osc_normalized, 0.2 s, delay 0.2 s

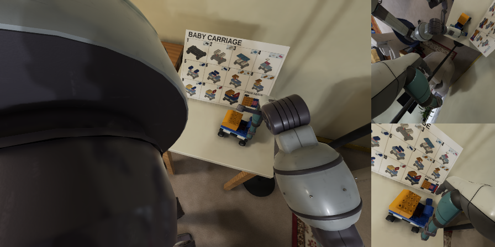R 505 251 873, -1 -2 -100, 76 65 -2, 86, tips 21 -14 152, 22 130 152, 9 54 93. L 613 270 1408, 90 -3 -44, 36 63 69, 53, tips 22 -8 153, 21 -108 154, 9 -54 93. Base. Head 67 62. Camera 130 60 1444, 18 44 -88, 92 -38 0

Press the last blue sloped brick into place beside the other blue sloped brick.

[0.017, 0.013, 0.205, 0.013, -0.009, -0.133, -0.16, -0.001, 0.045, 0.005, 0.000, -0.043, -0.002, 0.000, 0.000, 0.000, 0.000, 0.000, 0.000, 0.000, 0.000, 0.000, 0.10, 0.000, 0.000, 0.000, 0.000, 0.000, 0.000, 0.000, 0.000, 0.000, 0.000, 0.000, 0.000, 0.000, 0.000]
